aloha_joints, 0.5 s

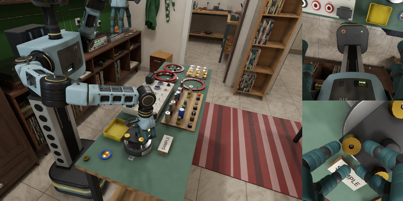R joints 95 37 -106 67 -81 80 77, 585 -265 105, 0 0 -100, -66 75 0, 28, tips 18 -23 131, 19 21 131, -19 11 128, -19 -10 129. L joints 154 -6 -128 47 -18 111 -46, 411 0 510, 0 0 -100, 0 -100 0, 112, tips 19 66 131, 19 -66 131, -19 -66 131, -19 66 131. Torso joints 675. Base. Camera 702 -811 680, -14 82 -56, 98 19 3
[2.688, -0.106, -2.229, 0.822, -0.317, 1.935, -0.805, 1.00, 0.019, 0.066, 0.131, 0.019, -0.066, 0.131, -0.019, -0.066, 0.131, -0.019, 0.066, 0.131, 1.663, 0.650, -1.855, 1.163, -1.412, 1.389, 1.343, 0.25, 0.018, -0.023, 0.131, 0.019, 0.021, 0.131, -0.019, 0.011, 0.128, -0.019, -0.010, 0.129, 0.675, 0.000, 0.000, 0.000]

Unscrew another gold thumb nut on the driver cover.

[2.686, -0.109, -2.229, 0.813, -0.318, 1.940, -0.806, 1.00, 0.019, 0.066, 0.131, 0.019, -0.066, 0.131, -0.019, -0.066, 0.131, -0.019, 0.066, 0.131, 1.706, 0.673, -1.934, 1.141, -1.354, 1.362, 2.599, 0.19, 0.018, -0.019, 0.131, 0.019, 0.018, 0.131, -0.019, 0.016, 0.131, -0.019, -0.016, 0.131, 0.674, 0.000, 0.000, 0.000]
